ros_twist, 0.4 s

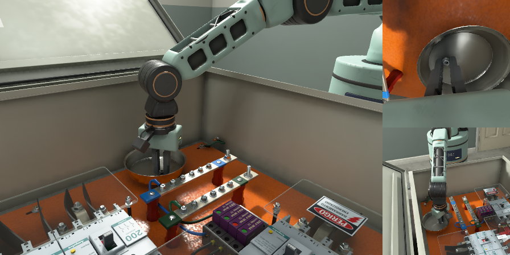R 742 -227 652, 0 0 -100, 58 -82 0, 12. Camera 1042 218 1005, -61 -69 -39, -76 65 2

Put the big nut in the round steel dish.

twist: {linear: {x: 0.000, y: 0.000, z: -0.002}, angular: {x: 0.01, y: -0.02, z: 0.00}}
gripper: {position: 0.027}
